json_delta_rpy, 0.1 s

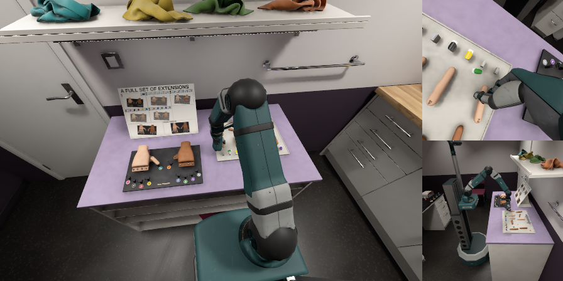R 575 29 22, 58 -18 -80, -76 24 -60, 0, tips 45 37 122, 21 48 122, 6 40 64. Base. Head -9 52. Camera 15 162 781, 61 -9 -78, -15 -99 0

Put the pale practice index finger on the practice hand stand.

{"arm": {"position": {"x": -0.8, "y": 1.2, "z": 8.5}}}
